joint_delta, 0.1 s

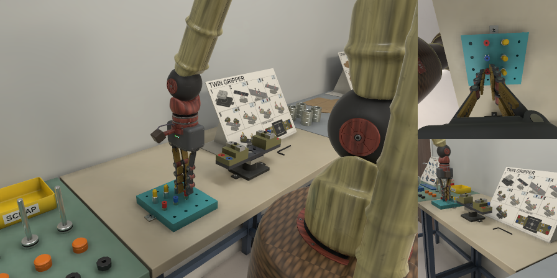R joints 7 3 42 109 0 26 93, 452 -49 65, 0 0 -100, 98 -17 0, 11. Torso joints 262. Camera -35 507 504, 55 -74 -38, -80 -60 1

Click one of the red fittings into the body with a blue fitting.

R507470478513500539493489
